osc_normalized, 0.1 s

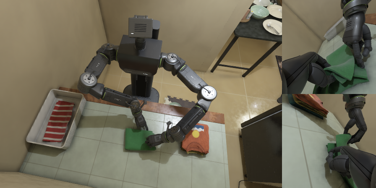R 453 97 870, 0 1 -100, 79 61 1, 0, tips 28 66 79, 24 92 102, 4 34 54, -9 31 50, -19 31 46. L 561 163 919, 9 -25 -96, -33 91 -26, 7, tips 13 -29 104, 17 -49 105, 3 -50 106, -10 -43 103, -24 -45 92. Base. Camera 760 122 1909, -46 -7 -89, -18 98 2

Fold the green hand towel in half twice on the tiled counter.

[0.000, 0.000, 0.000, 0.000, 0.000, 0.000, 1.00, 0.000, 0.000, 0.000, 0.000, 0.000, 0.000, 0.000, 0.000, 0.000, 0.000, 0.000, 0.000, 0.000, 0.000, 0.000, -0.001, -0.003, 0.014, 0.000, 0.000, 0.000, 0.92, 0.000, 0.010, 0.006, 0.000, 0.000, 0.000, 0.000, 0.000, 0.000, 0.000, 0.000, 0.000, 0.000, 0.000, 0.000, 0.000, 0.000, 0.000]
